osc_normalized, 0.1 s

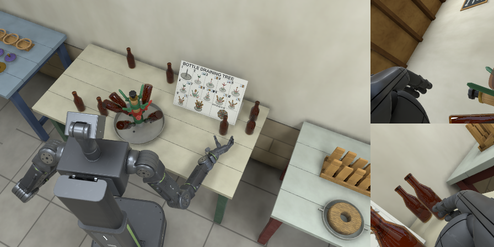R 466 -543 79, 100 6 -7, 6 -100 1, 81, tips 13 -10 103, 18 89 104, 3 90 105, -10 90 103, -23 88 85. L 366 141 246, 95 -31 -4, 14 55 -82, 81, tips 13 11 103, 17 -88 105, 3 -90 105, -10 -90 102, -24 -88 86. Base. Camera -518 -479 1727, 54 9 -84, 14 -99 -1

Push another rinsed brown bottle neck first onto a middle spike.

[0.000, 0.000, 0.000, 0.000, 0.000, 0.000, -1.00, 0.000, 0.000, 0.000, 0.000, 0.000, 0.000, 0.000, 0.000, 0.000, 0.000, 0.000, 0.000, 0.000, 0.000, 0.000, 0.000, 0.000, 0.000, 0.000, 0.000, 0.000, -1.00, 0.000, 0.000, 0.000, 0.000, 0.000, 0.000, 0.000, 0.000, 0.000, 0.000, 0.000, 0.000, 0.000, 0.000, 0.000, 0.000, 0.000, 0.000]
